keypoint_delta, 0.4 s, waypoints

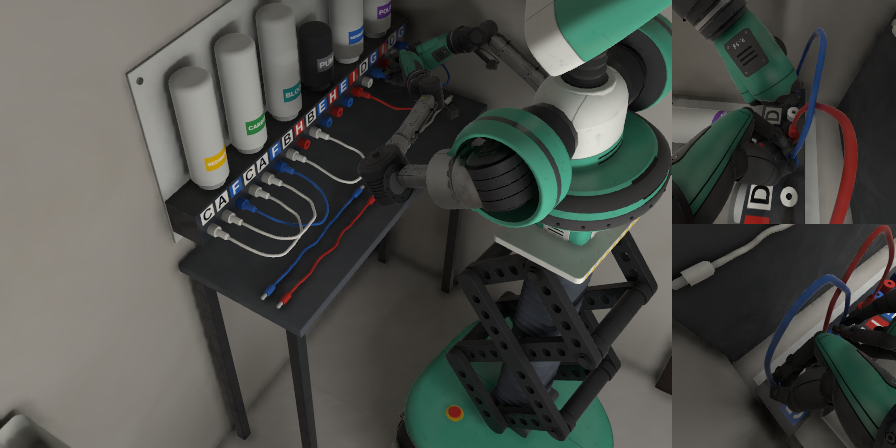R 179 1111 1654, -39 31 86, -71 49 -50, 0, tips 16 34 126, 24 49 125, 6 47 123, -10 41 63, -21 40 57. L 102 1107 1545, -66 57 50, -34 37 -87, 0, tips 16 -39 125, 25 -55 127, 6 -50 124, -10 -41 64, -21 -40 57. Base. Camera 1241, -2 73 68, 100 3 0

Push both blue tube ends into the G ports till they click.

R496497502500499500500499500t500514496i498497499m500501500r500500500l500500500 L494501500497498498496498498t500490497i497509497m500500500r500500501l500500500 B500500499
